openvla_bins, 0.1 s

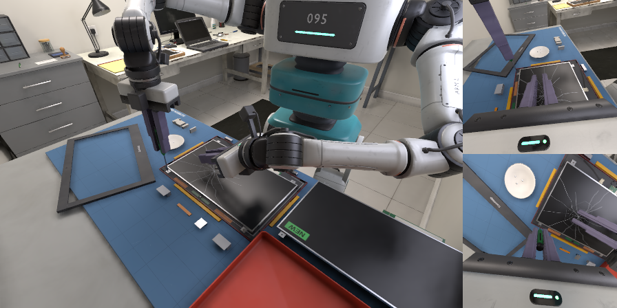R -179 -20 596, 2 79 61, 91 24 -33, 13. L -65 7 620, -62 4 78, 69 -45 57, 14. Base. Camera 443, -2 -79 -61

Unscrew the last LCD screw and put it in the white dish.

128 128 128 127 95 102 0 128 128 128 128 128 128 28 128 128 128
